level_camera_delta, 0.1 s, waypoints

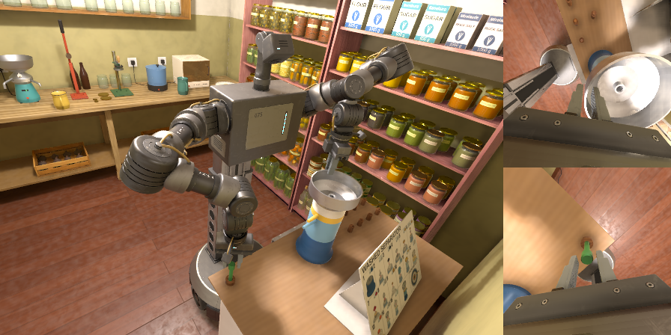R 13 721 528, -1 100 0, -100 -1 -3, 34. L 335 491 779, 0 100 -1, 7 -1 -100, 16. Base. Camera 1685, 6 55 83, 99 -11 0

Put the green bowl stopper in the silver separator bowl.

R500512500499499499493 L510470510501500500540
